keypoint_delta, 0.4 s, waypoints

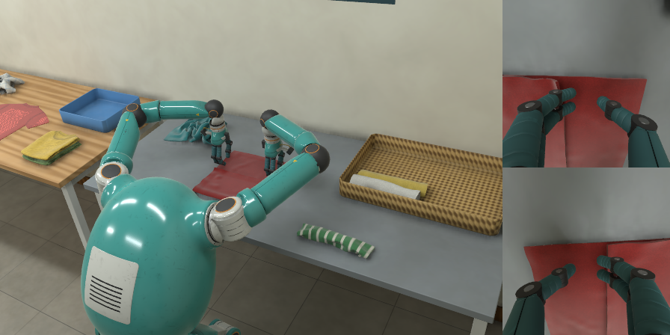R -10 1109 1591, 3 100 7, -50 7 -86, 30, tips 0 -24 146, 12 23 146, -12 23 147. L -217 1110 1709, 4 100 7, 49 -8 87, 31, tips 0 25 146, 12 -23 146, -12 -23 147. Base. Camera 1153, -5 56 82, 100 10 0

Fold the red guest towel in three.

R547506577492504489488497481t500500500i500500500m500500500 L538504579491505482496498490t500500500i500500500m500500500 B500500500
